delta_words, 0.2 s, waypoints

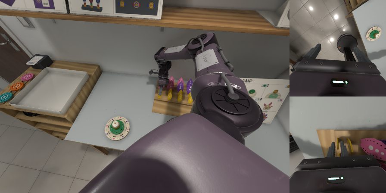R 115 654 513, -8 91 -40, 18 40 90, 17. L -461 294 -8, 0 100 0, 71 0 71, 110. Base. Head -45 54. Camera 716, 0 81 59, 100 0 0

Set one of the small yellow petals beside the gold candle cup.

R away 1 close 17 L right 0 tipaway 0 B500500500 E500500
